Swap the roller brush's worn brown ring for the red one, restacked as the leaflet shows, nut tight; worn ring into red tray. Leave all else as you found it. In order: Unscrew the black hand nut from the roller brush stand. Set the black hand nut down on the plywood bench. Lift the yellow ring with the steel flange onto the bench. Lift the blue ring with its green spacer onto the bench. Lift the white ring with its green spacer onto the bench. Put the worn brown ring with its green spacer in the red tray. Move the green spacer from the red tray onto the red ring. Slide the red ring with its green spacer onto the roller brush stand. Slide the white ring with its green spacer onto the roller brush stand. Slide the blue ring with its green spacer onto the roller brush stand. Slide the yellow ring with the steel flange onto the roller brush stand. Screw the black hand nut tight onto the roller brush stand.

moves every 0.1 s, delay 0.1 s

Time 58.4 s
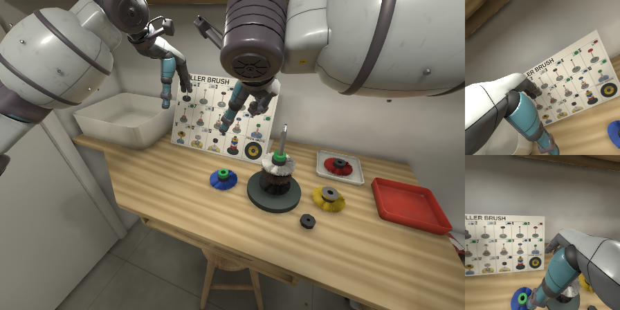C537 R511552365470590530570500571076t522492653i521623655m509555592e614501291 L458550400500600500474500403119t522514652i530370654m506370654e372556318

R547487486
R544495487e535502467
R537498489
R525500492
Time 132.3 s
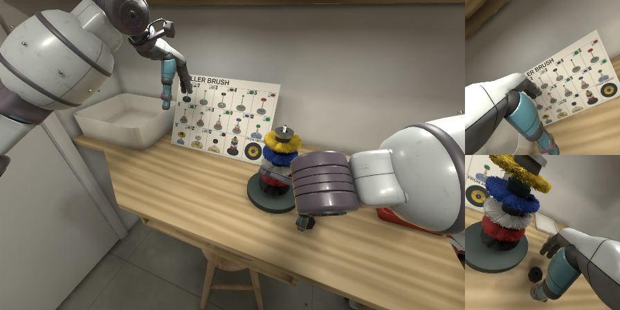C537 R553605328504600504570495571076t522511653i534607655m509609654e637518276 L458550400500600500474500403119t522514652i530370654m506370654e371556318

R499517501t500503500i500490500m500489500
R500514500t500502500i500496500m500495500
R500510499t500502500i500497500m500495500
R500505500
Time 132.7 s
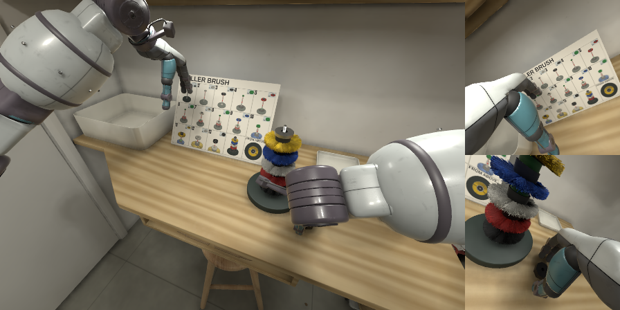C537 R553611328504600503570495571059t522518653i534596655m509598654e636522278 L458551400500600500474500403119t522514652i530370654m506370654e371556318

R500502500t500501500i500497500m500498500
Rt500508499i500495499m500496499
Rt501515498i499493498m500493498
Rt500501500i500498500m500499500
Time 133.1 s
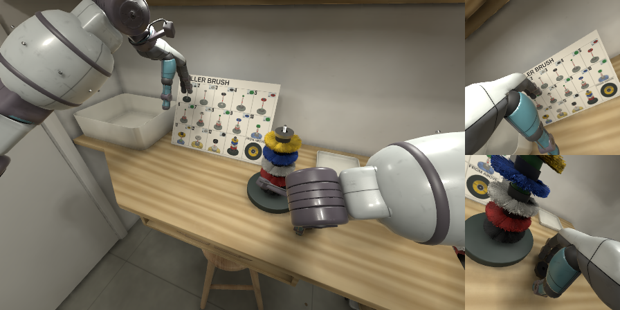C537 R553612328504600503570495571051t521522653i534592654m509594654e636523278 L458550400500600500474500403119t522514652i530370654m506370654e371556318

Rt500499501i500497501m500498501
Rt500499501i500495501m500496501
Rt500504501i500491500m500491501
Rt500508500i500494500m500490500
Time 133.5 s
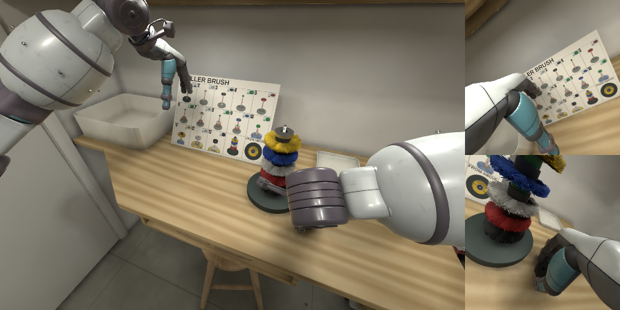C537 R553612328504600504570495571040t522527653i533587655m509589654e636523278 L458550400500600500474500403119t522514652i530370654m506370654e371556318

Rt500510500i500495500m500495500
Rt499500500i500499500m500499500
Rt500505498i500497499m500497498
Rt501512497i499494498m500493497
Rt501518496i499492498m500491497
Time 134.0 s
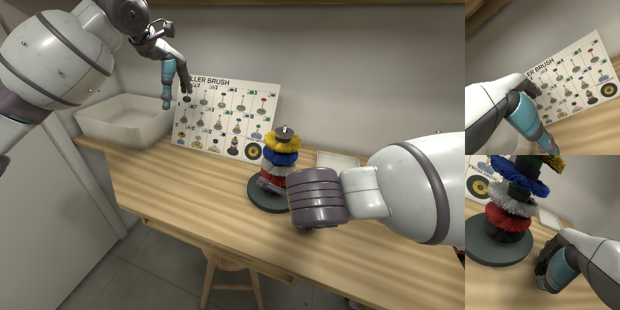C537 R553612328504600503570495571033t522529653i534582655m509583655e636523278 L458550400500600500474500403119t522514652i530370654m506370654e371556318

hold
hold
Rt501517496i499493498m499491497
hold
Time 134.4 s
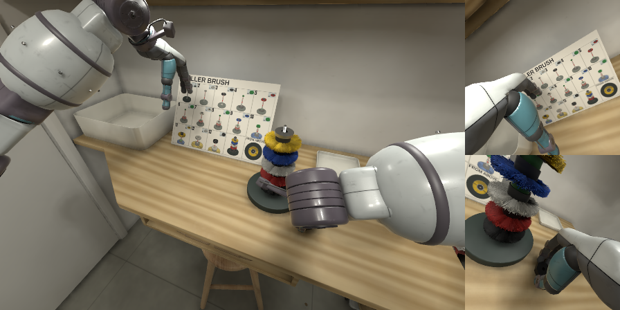C537 R553612328504600503570495571030t522531653i534580654m509582654e636523278 L458550400500600500474500403119t522514652i530370654m506370654e371556318

hold
R500490500500499500500
R500477500500498500500
R500461501500494500500e507473486 Le500500499
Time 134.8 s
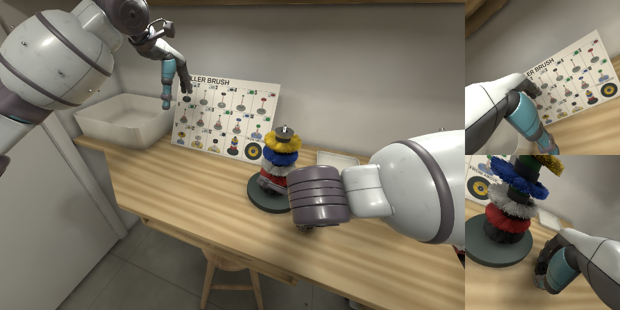C537 R553609328503600503569495572030t522531653i533580654m508582654e637523277 L458551400500600500474500403119t522514652i530370654m506370654e371556318

R499450501500489500500e510468479
R499444502500483500500e515466470
R498445502500478500500
R497444505500473500500
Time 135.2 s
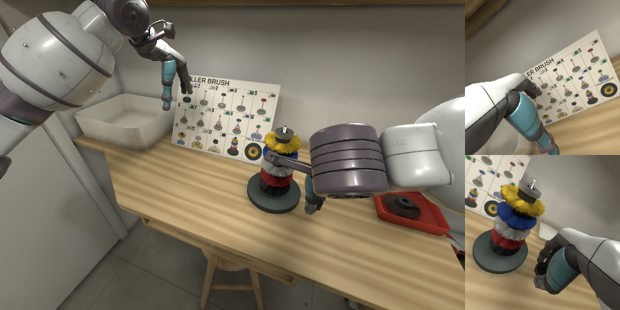C537 R552589329503600504555495584030t522531653i533580654m508582654e641511269 L458551401500600500474500403119t522514652i530370654m506370654e372557318

R496444507500468500500
R495446510499465500500e520487459
R493447514499464501500e515490466
R489449520500465501500e507494481
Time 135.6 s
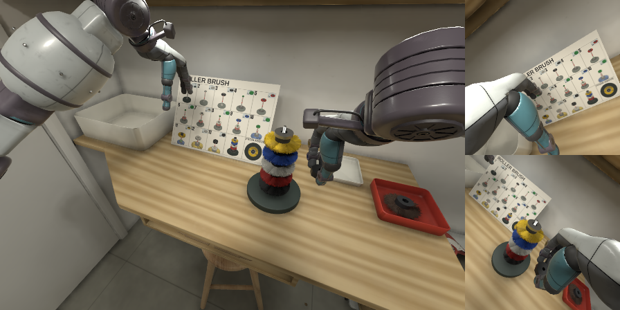C537 R550566333502600504511495599030t522531653i533580654m508582654e649503253 L458551401500600500474500403119t522514652i530370654m506370654e371557318

R485454526500468501500e502508501
R480465535500474501500e494509519
R477478541500479502500
R476489542500485501500
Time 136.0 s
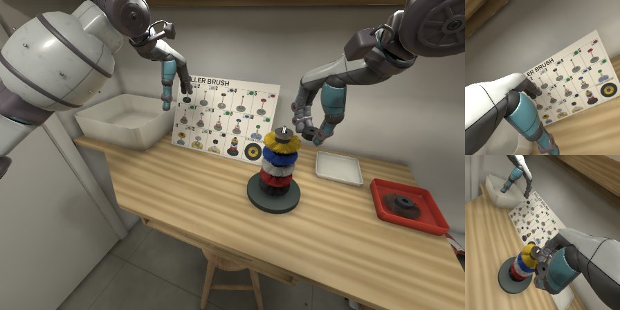C537 R543549345499600505469495595030t522531653i533580654m508582654e649504252 L458551401500600500474500403119t522514652i530370654m506370654e371557318

R478499537500489501500
R485505525500494501500
R493507513
R498505504501499500500
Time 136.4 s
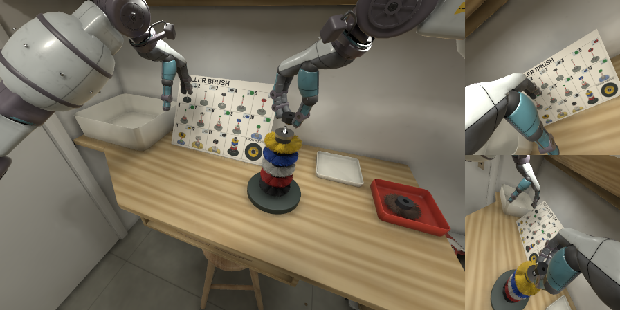C537 R536548357498600504456496590030t522531653i533580654m508582654e642505264 L458551401500600500474500403119t522514652i530370654m506370654e372557317

hold
hold
hold
Rt500517496
hold
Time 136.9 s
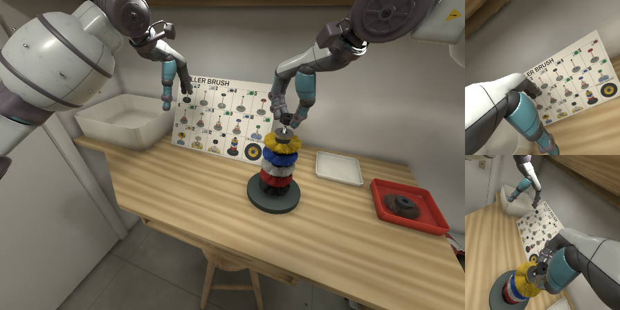C537 R535549358498600505455495589030t522531653i533580654m508582654e642505266 L458551401500600500474500403119t522514652i530370654m506370654e372557318

hold
R499503500
R498506500
R498507499
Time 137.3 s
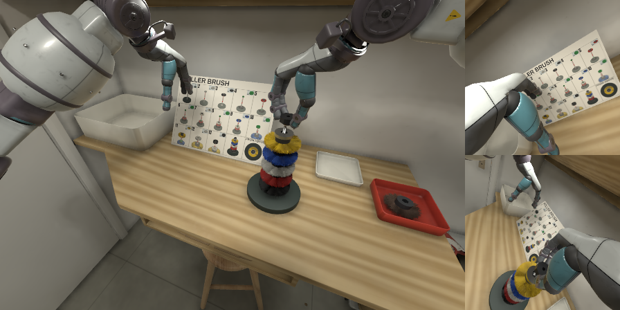C537 R535549358498600505456495589030t522531653i533580654m508582654e642506266 L458551401500600500474500403119t522514652i530370654m506370654e372557318

R499507499
hold
R500502500
hold
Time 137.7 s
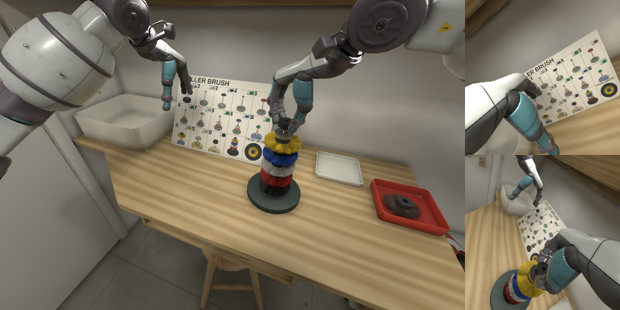C537 R535552358498600505455495589029t522531653i533580654m508582654e642507266 L458551401500600500474500403119t522514652i530370654m506370654e372557318

hold
R500501500500501500500
R500503500500502500500
R500504500500502500500e500497499
R500504500500503500500
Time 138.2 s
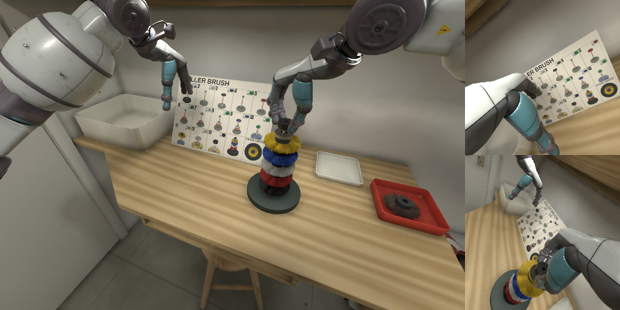C537 R535553358498600505457495590029t522531653i533580654m508582654e642507266 L458551401500600500474500403119t522514652i530370654m506370654e372557318

R500502500500512500500
R500501500500523500500
R499501501500536500500e483494519
R499501501500545500500
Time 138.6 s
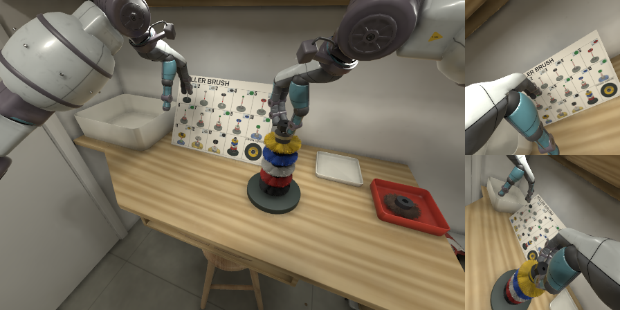C537 R535554358499600505473495596029t522531653i534580654m508583654e640504267 L458551401500600500474500403119t522514652i530370654m506370654e372557318

R499501502500549500500
R499501502500550499500
R499501502500550498500e451474534
R499501502500549498500e448473531
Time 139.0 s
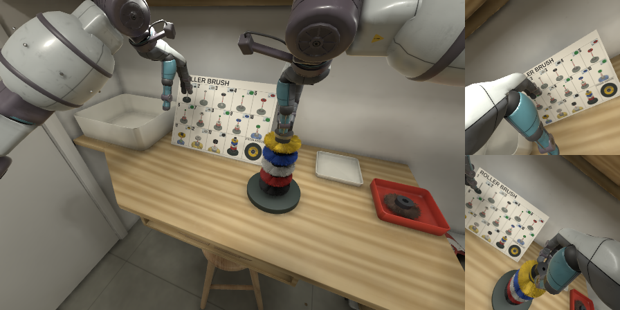C537 R535554359500600504539496592029t521531653i534580654m508582654e627498279 L458551401500600500474500403119t522514652i530370654m506370654e372557318

R500501502500545498500e452477526
R500501502500538498500e457474517
R500500502500527499500e466473508
R500500502499516499500
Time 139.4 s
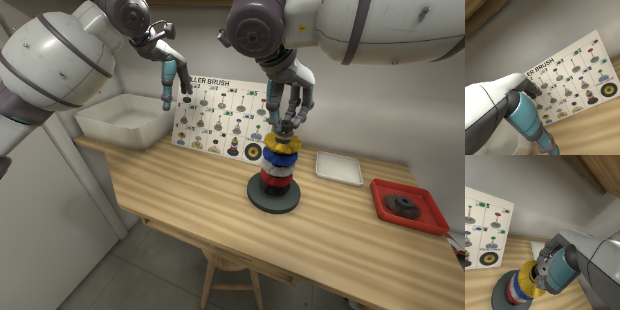C537 R535554359503600503583496555029t520531653i534579654m508583654e609488289 L458551401500600500474500403119t522514652i530370654m506370654e372557318

R500500502499508499500
hold
R500500501500500500500
hold
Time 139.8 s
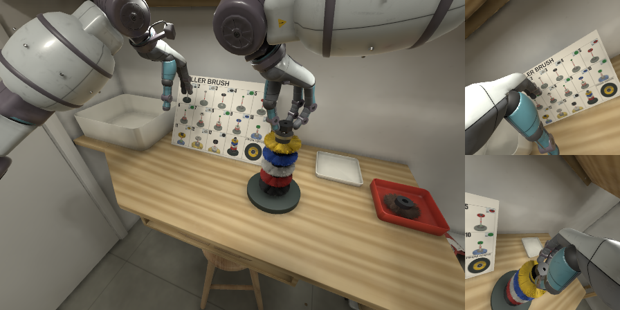C537 R535554359505600501593495536029t519531653i533579654m508583654e603484291 L458551401500600500474500403119t522514652i530370654m506370654e372557318

Rt502513497i499496499m501493498
R500501501500499500500t501504499i500499499m500498499
Rt500499500i500501500m499500500e499496498
R500501501500498500500m500501500
R499500501500496500500i500501500m500501500
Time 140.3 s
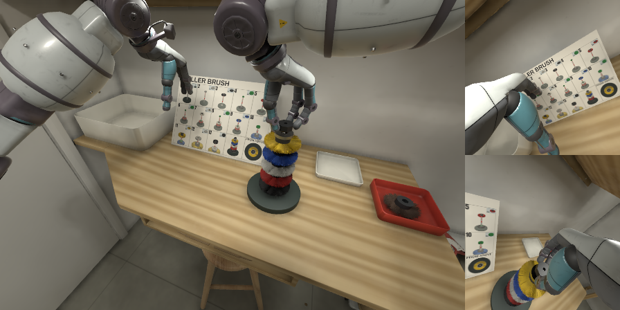C537 R535554359505600502593495537031t519530653i534580654m508583654e603484290 L458551401500600500474500403119t522514652i530370654m506370654e372557318

R500501499500487499500t500499500i500501500m500501500
R500502498501478499500t500497500i500503500m500503500
R500501497501479499500t501493500i500509501m500507500
R501500498500486500500i500509501
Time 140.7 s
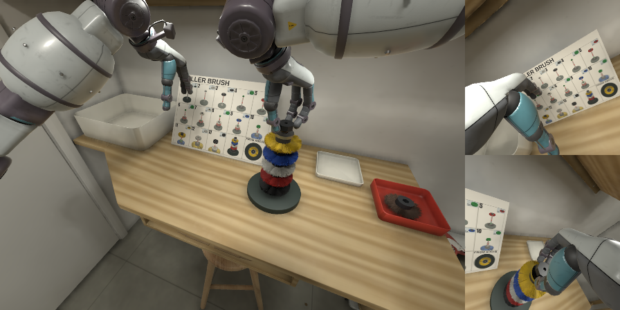C537 R535554359506600503585493553035t519528653i534581654m508585655e607483287 L458551401500600500474500403119t522514652i530370654m506370654e372557318

R503499501500493500500t502498500i500507500m501504500
R504499505
R502499513500499500500i500502500
R499499521500498501500
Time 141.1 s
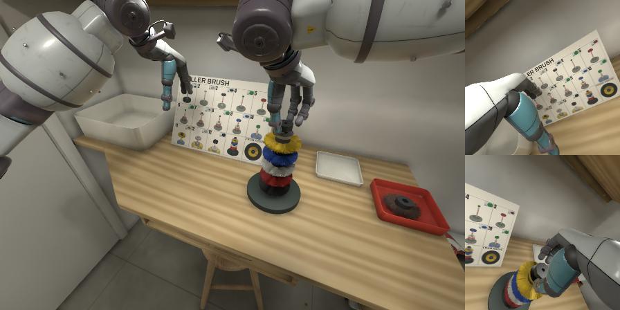C537 R536554359506600504577493563047t521523653i534590654m509591655e611484285 L458551401500600500474500403119t522514652i530370654m506370654e372557318

R504500525500497501500t501503500
R511500524500498500500t501506500
R521500517500498500500t500507500
R526500509501497500500t498507500e518502488
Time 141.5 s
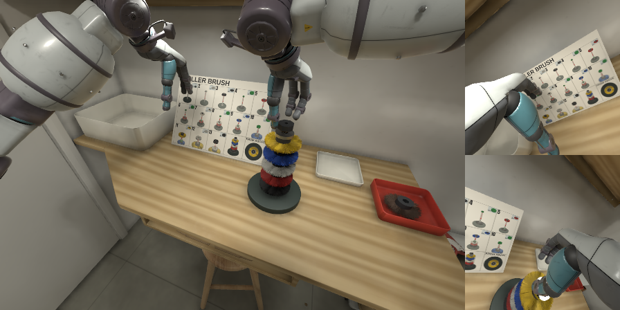C537 R537554368505600504575494566051t523520653i534592655m509591655e610486287 L458551401500600500474500403119t522514652i530370654m506370654e372557318

R527500495501497500500t497506500e522500483
R522500482500497500500
R510501474500497500500t495499500
R498501473500497500500t495496500
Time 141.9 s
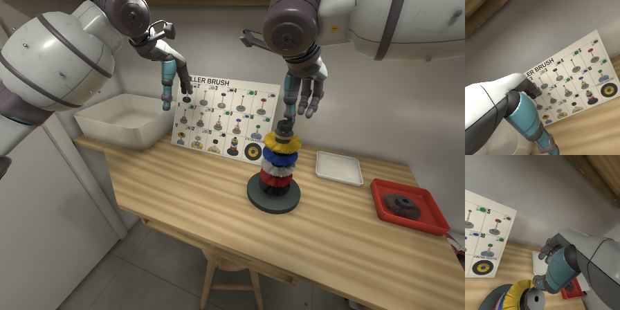C537 R547554368505600504573494568040t524531653i534592655m509592655e618486281 L458551401500600500474500403119t522514652i530370654m506370654e371557318

R486501478500497500500t497493500
R478501485500497499500t499492500
R474501495t502492500
R474501505499498500500t503493500
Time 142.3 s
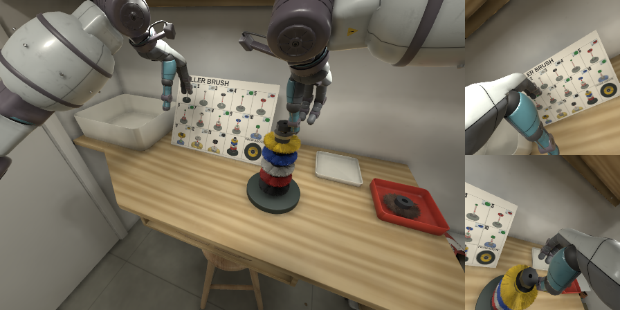C537 R543554359505600505570493571043t517528653i534592655m509592655e620486279 L458551401500600500474500403119t522514652i530370654m506370654e371557318

R479501515499497500500t506496501e483498513
R487501522500497500500t507500501e485499511
R498500525t506504501
R508500524500498501500t505507500
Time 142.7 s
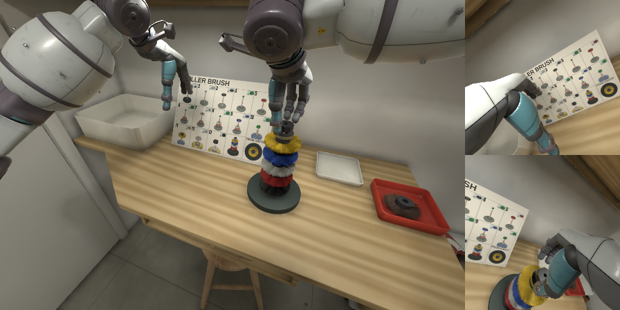C537 R535554364505600505567493574054t519517653i534592655m509592655e613485284 L458551401500600500474500403119t522514652i530370654m506370654e372557318

R518500519500497501500t503508500
R525500512501497500500t500508499
R527500498501498500500t497506499
R523500485501498500500t495503499
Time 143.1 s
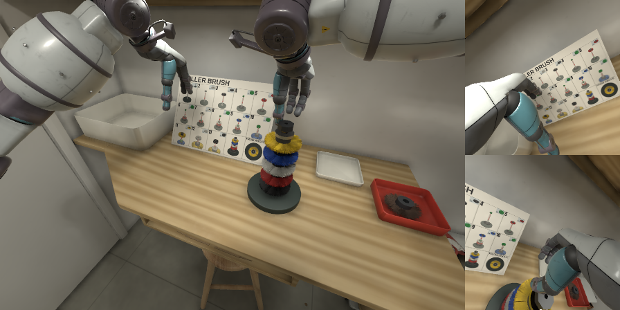C537 R541554371505600505564494576047t527524654i534592655m509592655e616487283 L458551401500600500474500403119t522514652i530370654m506370654e372557318

R513500476500497500500t493500500
R501501473500497500500t493496500e513496486
R489502476500497500500t495493501
R480501482500497500500t498491501
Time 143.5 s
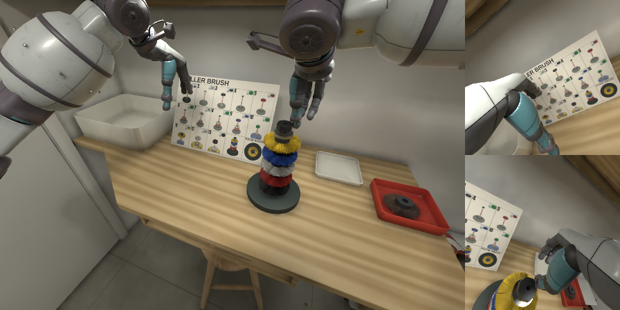C537 R546554364504600505562493578039t521532652i534592655m509592655e623488277 L458551401500600500474500403119t522514652i530370654m506370654e371557318

R475501492499497499500t501491501
R474501502499497499500t503493501
R477501512500498500500t506496501
R484501519500498500500t507500501
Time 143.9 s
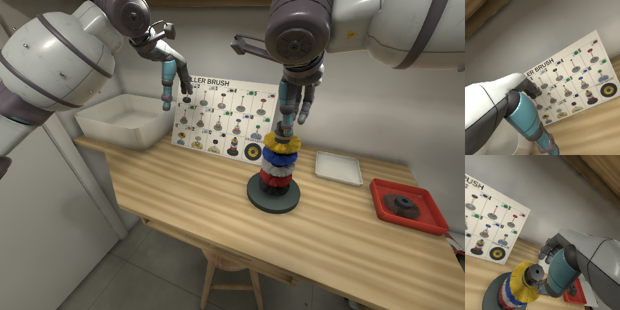C537 R539554360504600505559493581049t515522653i534592655m509592655e620486280 L458551401500600500474500403119t522514652i530370654m506370654e371557318

R495500524500498500500t507504501
R504500525500497501500t505506500e497503504
R515501521t502508500
R523500514501498500500t499508499
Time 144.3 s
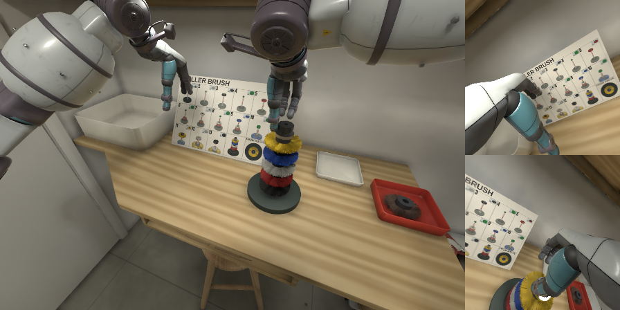C537 R535554369504600505555494583053t524518654i534592655m509592655e616487283 L458551401500600500474500403119t522514652i530370654m506370654e372557318

R527500502501497500500t497506499
R525501489500497500500t495503499
R517501478500497500500t494500500
R506501474500497500500t494496500e518506486
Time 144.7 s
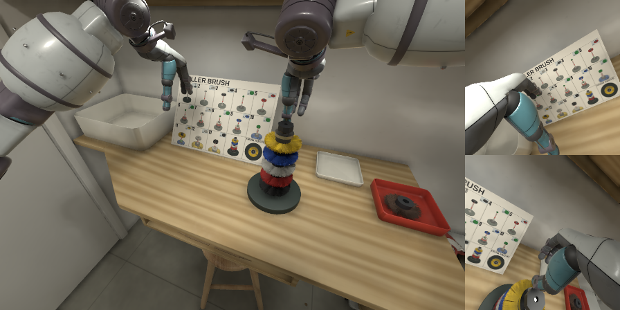C537 R544554371504600505553494585041t526530653i534592655m509592655e622489279 L458551401500600500474500403119t522514652i530370654m506370654e372557317

R500501481t495493501e511507493
R498501492500499500500t498492501
Rt499493501
Rt501495500
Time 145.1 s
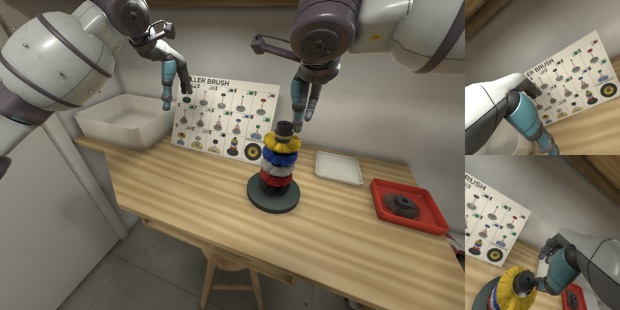C537 R546554364503600506550493586045t519526653i534592655m509592655e627491275 L458551401500600500474500403119t522514652i530370654m506370654e371557318

R499500499
R492500493500499500500t503498500
R484500487500498500500t503499500
R478500490500498500500t504500500
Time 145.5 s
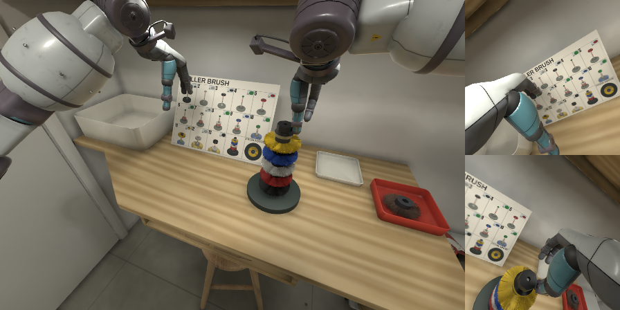C537 R544554362503600506550493587049t518522653i534592655m509592655e627491275 L458551401500600500474500403119t522514652i530370654m506370654e371557318

R475500498500498500500t505500500
R476501510500498500500t506502500
R482501518500498500500
R491501524500497500500t505505500
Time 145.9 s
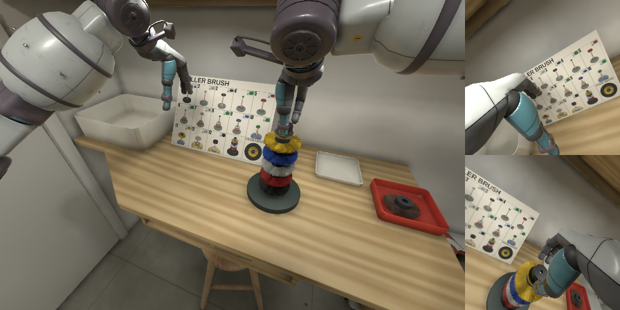C537 R535554361503600506547493588052t520519653i534592655m509592655e622490280 L458551401500600500474500403119t522514652i530370654m506370654e372557318

R502500526500497500500t502507500
R513500523500498500500t500508500e502503500
R521500517500498500500t499505500e510503493
R526500505501497500500t497504500e517505487
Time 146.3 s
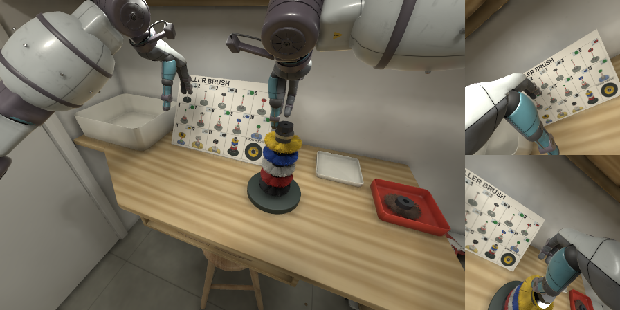C537 R535554371503600505543494590047t526524653i534592655m509592655e620491282 L458551401500600500474500403119t522514652i530370654m506370654e372557318

R526501493501497500500t495501500e524506481
R519501481500497501500t494498500e523504480
R509501474500497500500t494495500e518500482
R496501473500497500500t496493501
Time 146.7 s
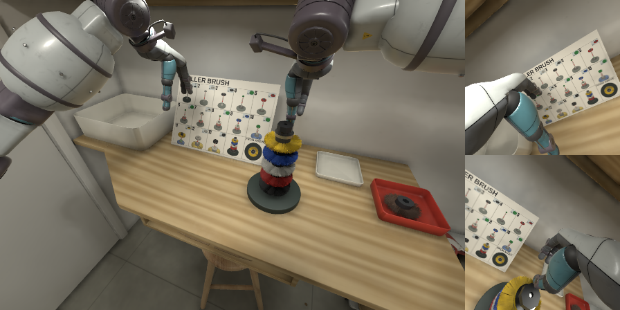C537 R544554369502600506540493591039t523532653i534592655m509592655e627493276 L458551401500600500474500403119t522514652i530370654m506370654e371557318

R486502477500497500500t498491501
R478501487500497500500t501492501
R475501496t503493500
R476501506499498500500t505496500
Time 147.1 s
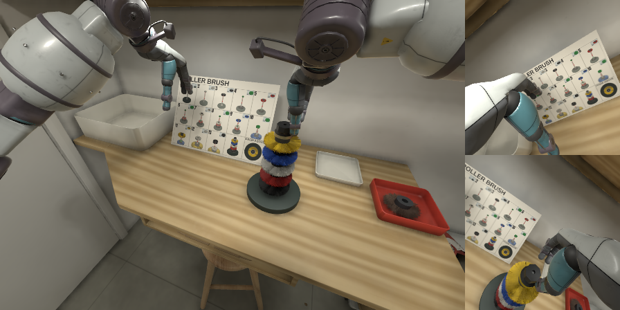C537 R540554361502600507536493593047t516524653i534592655m509592655e629493274 L458551401500600500474500403119t522514652i530370654m506370654e371557318

R480501515499497500500t506500500
R488501522500497500500t506504500
R497500525500498500500t505507500e491501509
R509500525500498500500t503509500e499502502
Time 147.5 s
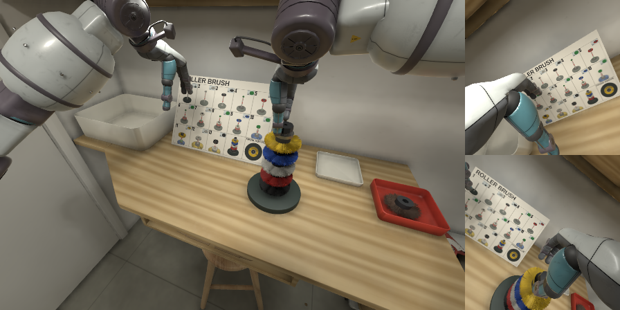C537 R532555365502600506533494594055t521516653i534592655m509592655e623492280 L458551401500600500474500403119t522514652i530370654m506370654e372557318

R518500520501497500500t500509500
R526501509501497500500t497508499
R528501496t495505499
R522501483500497500500t494501500
